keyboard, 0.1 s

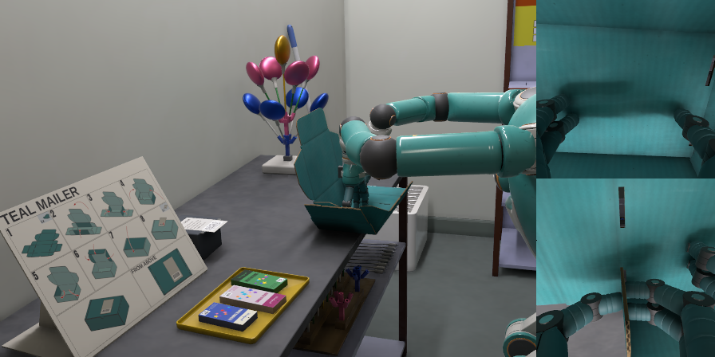R 236 560 1735, -30 95 4, -38 -8 -92, 0, tips 0 -9 129, 12 5 131, -12 6 129. L 201 575 1593, -1 100 1, -41 0 -91, 109, tips 0 62 146, 12 -67 145, -12 -59 146. Base. Camera 593, -2 28 96, 100 6 0

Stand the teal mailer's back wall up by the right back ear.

R> d2 f2 s1 l2 L> x5
